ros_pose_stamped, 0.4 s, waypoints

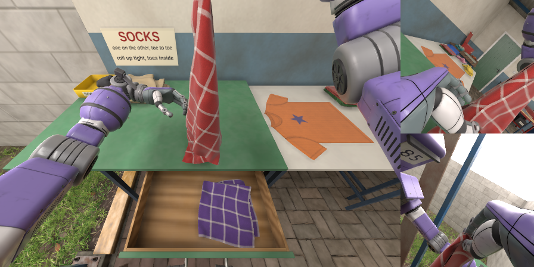R 468 -9 1297, -23 42 -88, -26 85 47, 0, tips 15 48 121, 22 55 125, 4 54 125, -13 49 122. L 521 75 1009, -79 -57 -22, -58 81 0, 38, tips 15 -21 124, 21 -72 125, 4 -74 125, -12 -74 122. Base. Head 0 48. Camera 174 0 1283, 67 0 -74, 0 -100 0
right_pose: {position: {x: 0.4676, y: -0.0089, z: 1.2975}, orientation: {x: 0.154, y: -0.957, z: -0.232, w: 0.081}}
right_gripper: {position: 0.0000}
right_thumb: {thumb_x: 0.0149, thumb_y: 0.0481, thumb_z: 0.1213}
right_index: {index_x: 0.0222, index_y: 0.0545, index_z: 0.1253}
right_middle: {middle_x: 0.0042, middle_y: 0.0544, middle_z: 0.1249}
right_ring: {ring_x: -0.0128, ring_y: 0.0494, ring_z: 0.1215}
left_pose: {position: {x: 0.5212, y: 0.0752, z: 1.0091}, orientation: {x: 0.241, y: -0.742, z: 0.190, w: 0.596}}
left_gripper: {position: 0.0377}
left_thumb: {thumb_x: 0.0153, thumb_y: -0.0207, thumb_z: 0.1242}
left_index: {index_x: 0.0206, index_y: -0.0724, index_z: 0.1250}
left_middle: {middle_x: 0.0040, middle_y: -0.0743, middle_z: 0.1250}
left_ring: {ring_x: -0.0125, ring_y: -0.0742, ring_z: 0.1216}
base: {forward: 0.0000, left: 0.0000, turn_left: 0.000}
head: {pan: -0.001, tilt: 0.837}

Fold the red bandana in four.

right_pose: {position: {x: 0.4676, y: -0.0092, z: 1.2974}, orientation: {x: 0.154, y: -0.957, z: -0.232, w: 0.081}}
right_thumb: {thumb_x: 0.0179, thumb_y: 0.0657, thumb_z: 0.1124}
right_index: {index_x: 0.0198, index_y: 0.0390, index_z: 0.1186}
right_middle: {middle_x: 0.0046, middle_y: 0.0467, middle_z: 0.1212}
right_ring: {ring_x: -0.0128, ring_y: 0.0494, ring_z: 0.1216}
left_pose: {position: {x: 0.5013, y: 0.0658, z: 1.0062}, orientation: {x: 0.240, y: -0.741, z: 0.191, w: 0.598}}
left_gripper: {position: 0.0378}
left_thumb: {thumb_x: 0.0154, thumb_y: -0.0201, thumb_z: 0.1242}
left_index: {index_x: 0.0206, index_y: -0.0734, index_z: 0.1251}
left_middle: {middle_x: 0.0040, middle_y: -0.0734, middle_z: 0.1251}
left_ring: {ring_x: -0.0125, ring_y: -0.0745, ring_z: 0.1216}
head: {pan: -0.001, tilt: 0.835}
